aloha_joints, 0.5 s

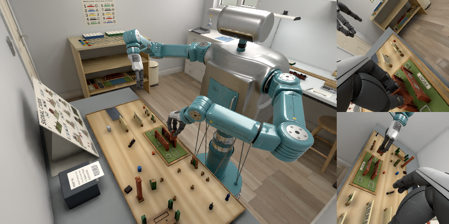R joints 80 57 -46 99 103 -87 -29, 484 -255 233, 0 0 -100, 34 94 0, 96, tips 15 -12 123, 21 106 124, 4 106 125. L joints 89 41 -79 105 97 -58 -29, 476 66 134, 10 -4 -99, -5 100 -5, 0, tips 15 -39 124, 21 -53 126, 5 -54 125. Torso joints 284. Base. Camera 844 542 680, -46 -66 -59, -84 54 4
[1.556, 0.708, -1.387, 1.836, 1.691, -1.010, -0.497, 0.00, 0.015, -0.039, 0.124, 0.021, -0.053, 0.126, 0.005, -0.054, 0.125, 1.393, 0.994, -0.800, 1.732, 1.803, -1.525, -0.504, 1.00, 0.015, -0.012, 0.123, 0.021, 0.106, 0.124, 0.004, 0.106, 0.125, 0.284, 0.000, 0.000, 0.000]

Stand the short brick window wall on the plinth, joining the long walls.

[1.535, 0.665, -1.396, 1.799, 1.685, -1.003, -0.548, 0.00, 0.017, -0.053, 0.119, 0.020, -0.043, 0.122, 0.005, -0.051, 0.123, 1.393, 0.994, -0.800, 1.731, 1.804, -1.524, -0.505, 1.00, 0.015, -0.012, 0.123, 0.021, 0.106, 0.124, 0.004, 0.106, 0.125, 0.284, 0.000, 0.000, 0.000]
